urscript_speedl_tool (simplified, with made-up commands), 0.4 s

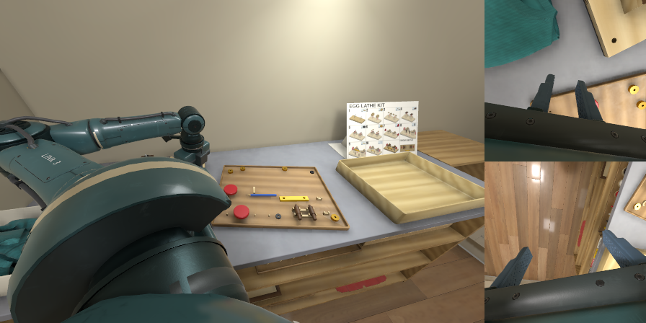R 430 159 75, 0 100 0, -54 0 84, 110. L -168 360 442, -14 99 9, 49 -1 87, 34. Base. Head 57 34. Camera 493, 0 57 83, 100 0 0

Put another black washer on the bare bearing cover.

right: speedl(in_tool([0.000, 0.000, 0.000, 0.00, 0.00, 0.00]), a=5)
right: rq_move(0)
left: speedl(in_tool([-0.275, 0.048, -0.022, 0.02, -0.19, -0.10]), a=5)
left: rq_move(177)
set_base([0.000, 0.000, 0.000])
set_head([0.00, 0.00])
